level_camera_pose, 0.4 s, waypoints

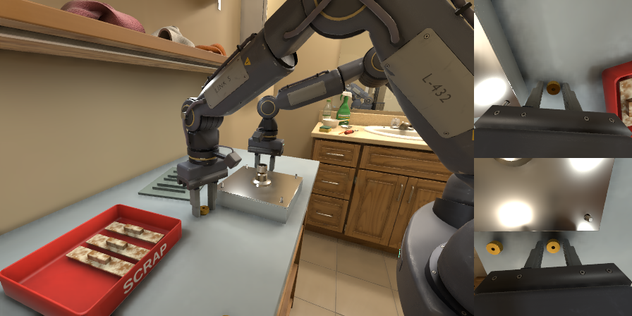R 102 284 705, 0 100 0, -93 0 36, 36. L -71 284 467, 0 100 1, -70 0 -72, 36. Base. Camera 301, 1 31 95, 100 -3 0
R526571426500600500407500536036 L482571367500600501430500428036 B500500500

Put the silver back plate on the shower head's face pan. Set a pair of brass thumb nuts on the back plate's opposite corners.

R525571426500600500407500536018 L482571367499600501430500429018
